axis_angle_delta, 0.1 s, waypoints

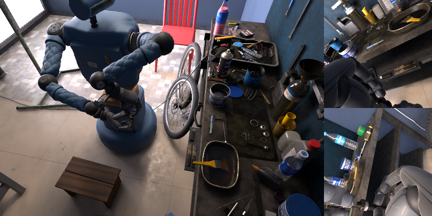R 506 311 86, -42 91 3, 81 39 -44, 0, tips 17 36 107, 24 52 109, 6 45 63, -14 43 56. L 508 306 149, 0 0 -100, 35 -94 0, 10, tips 17 -33 124, 25 -60 125, 6 -59 124, -13 -42 60. Camera 1057 563 876, -63 -13 -76, -20 98 0

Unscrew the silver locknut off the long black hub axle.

right position: 0.0 0.0 0.0; thumb: 0.6 1.5 -0.6; index: -0.1 -2.0 -1.9; middle: 0.0 -0.1 0.0; ring: 0.0 -0.1 0.0
left position: 0.0 0.0 -0.1; rotation: 0.25 0.07 -0.97 0.5; gripper: 0.9; thumb: 0.0 0.0 -0.1; index: 0.0 -0.1 0.0; middle: 0.0 0.0 0.0; ring: 0.0 0.0 0.0
